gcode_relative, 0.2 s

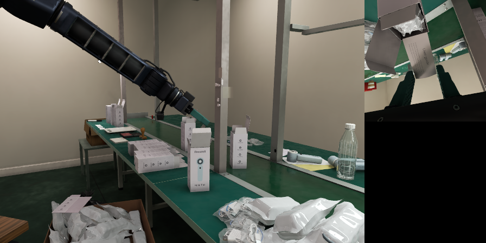R 582 773 245, 73 30 -61, -37 93 1, 40. Camera 777 -113 382, -29 94 -15, 95 30 0

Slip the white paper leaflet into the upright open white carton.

G91 G1 X-4.7 Y-5.6 Z-5.5 A0.2 B-1.0 C0.4 S40.2
